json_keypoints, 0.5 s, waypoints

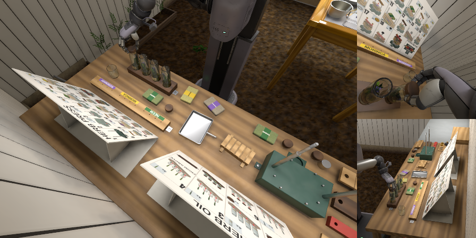R 460 -258 139, 1 0 -100, 82 -57 1, 28, tips 13 18 104, 21 58 105, 5 59 105, -8 36 47. Base. Camera 863 277 652, -40 -28 -87, -58 82 0
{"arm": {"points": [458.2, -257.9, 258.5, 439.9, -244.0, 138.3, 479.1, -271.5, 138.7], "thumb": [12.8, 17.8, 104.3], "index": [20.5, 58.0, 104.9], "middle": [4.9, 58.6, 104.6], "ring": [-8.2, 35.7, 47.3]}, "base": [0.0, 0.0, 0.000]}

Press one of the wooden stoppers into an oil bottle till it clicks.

{"arm": {"points": [459.4, -258.6, 269.9, 446.1, -248.9, 149.9, 473.2, -268.0, 149.9], "thumb": [15.8, 43.2, 96.4], "index": [18.5, 44.0, 101.0], "middle": [4.8, 46.3, 100.7], "ring": [-8.1, 35.5, 47.4]}, "base": [0.0, 0.1, 0.000]}
